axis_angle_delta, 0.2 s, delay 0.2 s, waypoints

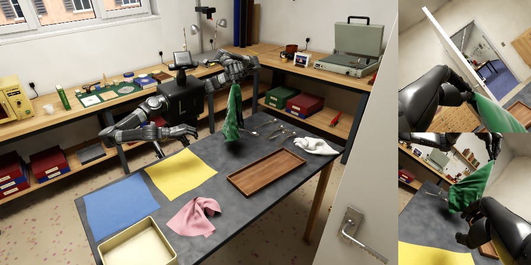R 450 -217 140, 15 55 -82, 22 79 57, 34, tips 15 22 124, 22 71 125, 4 71 125, -12 72 122, -28 74 110. L 521 24 398, 66 -23 -71, -67 25 -70, 0, tips 17 -39 125, 23 -52 126, 6 -48 126, -13 -47 122, -27 -49 109. Base. Camera 1319 -738 823, -70 46 -54, 59 80 -8

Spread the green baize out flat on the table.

right position: 0.0 -0.1 -0.1; rotation: -0.86 0.27 -0.43 0.4; thumb: 0.0 0.0 0.0; index: 0.1 0.0 0.1; middle: 0.0 0.0 0.0; ring: 0.0 0.0 0.0; little: 0.0 0.0 0.0
left position: 0.0 0.0 0.0; rotation: -0.15 0.97 -0.21 0.4; gripper: 0.1; thumb: 0.2 -3.9 -2.0; index: -0.5 2.3 -1.1; middle: -0.2 1.0 -0.5; ring: 0.0 -0.1 0.0; little: 0.0 -0.1 0.0
base: 0.1 0.0 0.0
